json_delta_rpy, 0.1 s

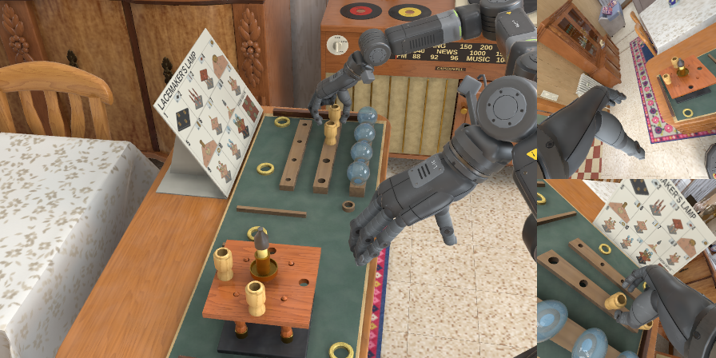R 371 -562 108, 0 0 -100, 99 -13 0, 46, tips 15 16 124, 23 77 125, 6 77 125, -10 41 66, -21 39 60. L 378 244 433, 0 0 -100, -100 0 0, 96, tips 15 12 123, 21 -106 124, 4 -106 125, -13 -107 122, -28 -104 102. Base. Camera 545 818 994, 0 -79 -61, -100 4 -6

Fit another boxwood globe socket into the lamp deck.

{"right": {"position": {"x": -0.2, "y": 0.2, "z": -6.0}}}
